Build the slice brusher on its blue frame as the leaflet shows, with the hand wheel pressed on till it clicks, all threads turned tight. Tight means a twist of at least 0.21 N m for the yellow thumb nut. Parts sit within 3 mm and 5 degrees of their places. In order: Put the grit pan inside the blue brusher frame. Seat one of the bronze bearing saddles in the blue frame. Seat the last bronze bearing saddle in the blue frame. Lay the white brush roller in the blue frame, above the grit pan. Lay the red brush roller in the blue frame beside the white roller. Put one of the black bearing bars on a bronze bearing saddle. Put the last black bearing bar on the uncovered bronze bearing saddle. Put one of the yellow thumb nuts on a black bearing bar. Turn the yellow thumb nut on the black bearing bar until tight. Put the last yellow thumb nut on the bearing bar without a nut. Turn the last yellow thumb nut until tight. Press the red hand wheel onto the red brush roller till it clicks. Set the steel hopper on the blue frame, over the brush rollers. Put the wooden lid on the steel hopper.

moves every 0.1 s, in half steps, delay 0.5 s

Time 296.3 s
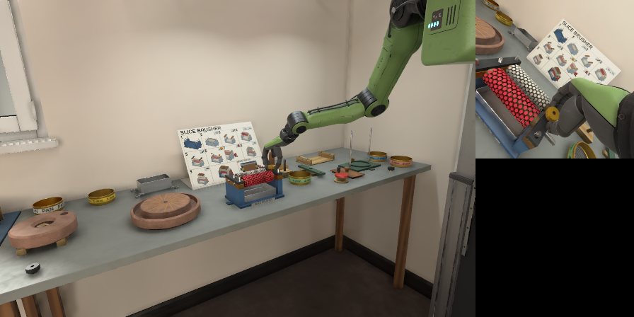C514 R534576524497600508431492572028t514526624i525569625m506570626r490543556e626515507

Rt501505500
Rt501503499i500497500m500496499
Rt501508498i500494499m500493498r500500498
Rt501513496i499491498m500491497r500500497
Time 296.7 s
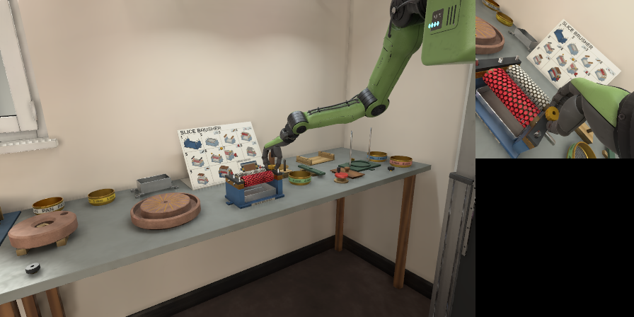C514 R535576524497600508431492572027t514528624i524571626m506568626r490540563e626515507

R499500502494520500500t501515495m500491497
R497500503483564498500t501516495i499492498m499491497r500500497
R497498505476602496500m499491497r500500497
R497498505476616496500
R497500503483618498500t503518494r500501497
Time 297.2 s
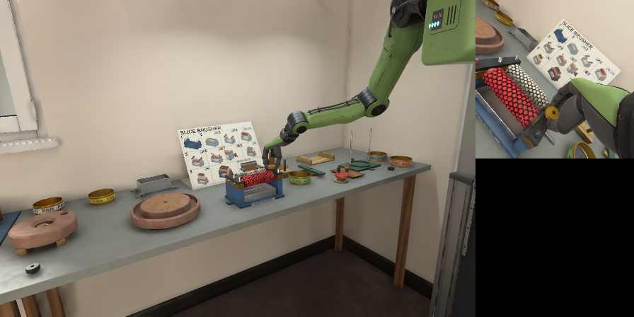C514 R535576524497600508431492572023t515530624i524570625m506567626r490540565e626515507

R499500502489618499500m500493498
R499498502495618495500r500501497
R496500501502616493500m500494498r500501498
R496500501506606492500
